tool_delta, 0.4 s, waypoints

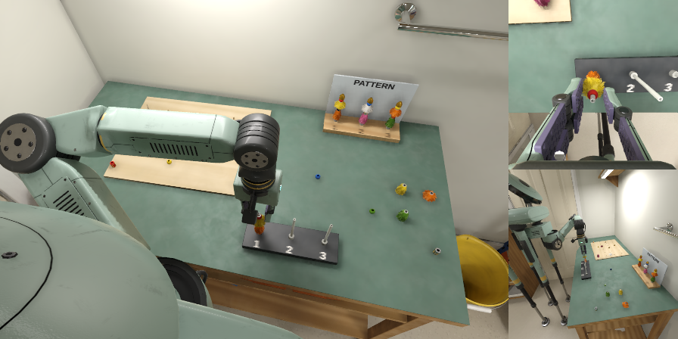R -3 618 314, 0 100 0, 98 0 -22, 27. Base. Camera 738, -2 82 57, 100 2 0

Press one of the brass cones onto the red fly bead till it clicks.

R503497474500500498500 B500500500
